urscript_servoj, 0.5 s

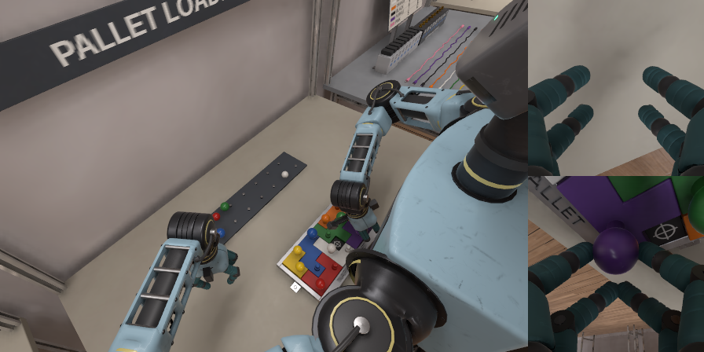R joints 66 30 -110 130 -108 98 -42, 185 -137 925, -22 -37 -91, 86 -51 0, 30, tips 19 -23 131, 19 23 131, -19 7 129, -19 -4 129. L joints 83 73 -97 127 -100 81 -71, 375 263 1009, 0 0 -100, -58 -81 0, 40, tips 18 28 131, 19 -28 131, -19 -28 131, -19 28 131. Torso joints 812. Base. Camera 92 326 1651, 49 -43 -76, -73 -68 -8
servoj([1.1578, 0.5177, -1.9226, 2.2676, -1.8892, 1.7064, -0.7352]) # right
rq_move(188) # right
set_thumb([0.019, -0.023, 0.131]) # right
set_index([0.019, 0.023, 0.131]) # right
set_middle([-0.019, 0.007, 0.129]) # right
set_ring([-0.019, -0.004, 0.129]) # right
servoj([1.4488, 1.2743, -1.6844, 2.2113, -1.7424, 1.4078, -1.2409]) # left
rq_move(164) # left
set_thumb([0.018, 0.028, 0.131]) # left
set_index([0.019, -0.028, 0.131]) # left
set_middle([-0.019, -0.028, 0.131]) # left
set_ring([-0.019, 0.028, 0.131]) # left
set_torso([0.812])
set_base([0.000, 0.000, 0.0000])

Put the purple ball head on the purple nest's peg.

servoj([1.1579, 0.5205, -1.9242, 2.2696, -1.8922, 1.7040, -0.7359]) # right
rq_move(138) # right
set_thumb([0.019, -0.034, 0.131]) # right
set_index([0.019, 0.034, 0.131]) # right
set_middle([-0.019, 0.029, 0.131]) # right
set_ring([-0.019, -0.028, 0.131]) # right
set_base([0.000, 0.000, 0.0001])
